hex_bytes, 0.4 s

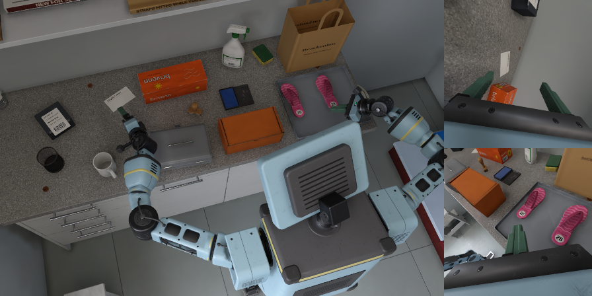R 541 1474 826, -68 67 30, 40 1 91, 0. L -334 1467 751, -50 45 74, -23 -89 39, 98. Base. Camera 1638, 4 92 40, 100 -4 0

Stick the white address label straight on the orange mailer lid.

800800800800800800FFF9996E77F29129187321C5800800800
